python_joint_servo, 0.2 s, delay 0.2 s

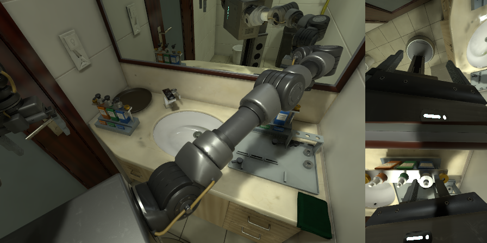R joints 164 70 94 27 62 75 -165, 175 -896 168, 1 -1 -100, -67 -74 0, 41. L joints 156 -3 -114 97 -49 62 -161, 387 -22 343, 0 0 -100, 0 -100 0, 110. Torso joints 610. Base. Camera -101 -212 690, 62 -33 -71, -54 -84 -9
right.servo_j([2.854, 1.216, 1.638, 0.470, 1.074, 1.308, -2.887])
right.gripper.move(0.041)
left.servo_j([2.716, -0.049, -1.993, 1.685, -0.854, 1.075, -2.814])
left.gripper.move(0.110)
torso.move(0.610)
base.move(0.000, 0.000, 0.000)

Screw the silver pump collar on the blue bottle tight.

right.servo_j([2.822, 1.168, 1.636, 0.570, 0.978, 1.252, -2.638])
right.gripper.move(0.025)
left.servo_j([2.715, -0.050, -1.993, 1.684, -0.854, 1.075, -2.815])
